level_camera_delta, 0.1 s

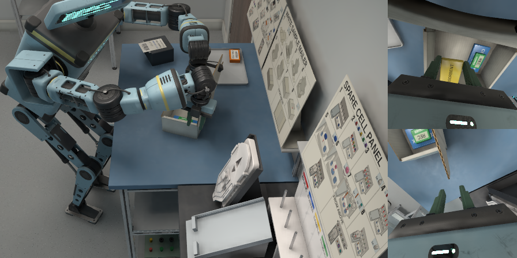R 40 1137 1134, -9 100 3, 95 10 -31, 34. L 48 1207 1391, 0 100 1, -32 1 -95, 52. Base. Camera 1318, 2 72 70, 100 -3 0

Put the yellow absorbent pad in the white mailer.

R500500501 L500505494499498500491 B500500500
